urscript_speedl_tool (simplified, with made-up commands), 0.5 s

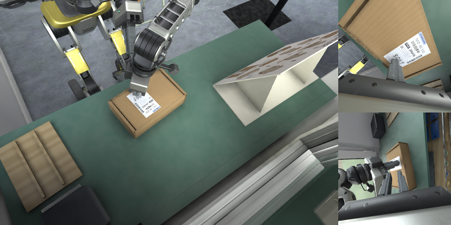R -62 510 443, 13 58 -81, -43 77 48, 16. L -41 592 345, -17 98 -3, -14 -6 -99, 0. Base. Camera 663, 10 90 42, 99 -11 0

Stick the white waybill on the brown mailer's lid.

right: speedl(in_tool([0.117, -0.002, -0.007, 0.00, 0.00, 0.00]), a=5)
right: rq_move(155)
left: speedl(in_tool([0.038, -0.056, -0.145, 0.00, -0.01, 0.00]), a=5)
left: rq_move(183)
set_base([0.000, 0.000, 0.000])
